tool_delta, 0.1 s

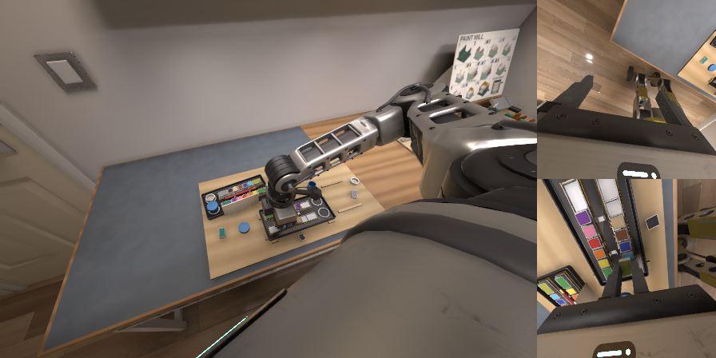R 30 483 245, 0 100 0, 28 0 -96, 18. L -394 213 -31, 0 100 0, 83 0 56, 110. Base. Head -34 50. Camera 533, 0 77 64, 100 0 0

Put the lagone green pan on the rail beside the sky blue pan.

R487506502500499495482 L500500500 B500500500
